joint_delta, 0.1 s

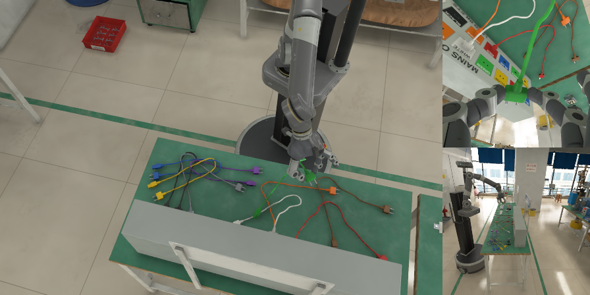R joints -43 8 -10 108 -145 -56 53, 480 350 1213, 12 35 -93, -96 29 -1, 29, tips 0 -27 175, 30 94 176, 0 25 177, -30 95 176. Torso joints 842. Base. Camera 1091 554 2471, -35 -35 -87, -64 77 -5

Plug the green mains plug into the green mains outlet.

R473492503475464488611485t500536483i500500500m500447469r500500500 B500500500
